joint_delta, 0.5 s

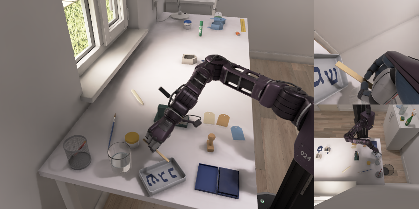R joints 106 82 -104 117 64 -43 13, 511 -312 107, 37 -17 -91, 84 49 24, 1, tips 14 29 91, 16 47 91, 6 37 56, -8 35 50, -18 34 45. Torso joints 470. Camera 788 198 737, -40 -69 -60, -87 50 -1

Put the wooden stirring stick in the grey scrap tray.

R540420430368850471168499t501505498i501496498m500500499r500500499l500500499 T499
